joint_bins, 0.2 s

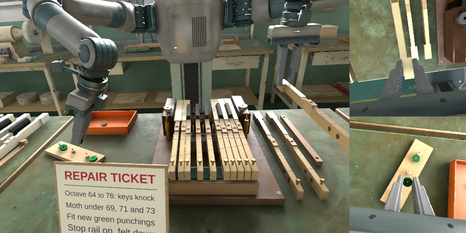R joints 104 32 -119 90 -92 91 -31, 657 -327 48, -3 -44 -90, -100 7 -1, 20. L joints 107 59 -99 125 -80 89 -115, 482 296 130, 0 0 -100, -1 -100 0, 22. Torso joints 641. Camera 1178 0 372, -89 -8 -45, -6 100 -7

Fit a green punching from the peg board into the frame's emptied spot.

138 126 139 141 141 134 139 33 128 128 128 128 128 128 128 0 128
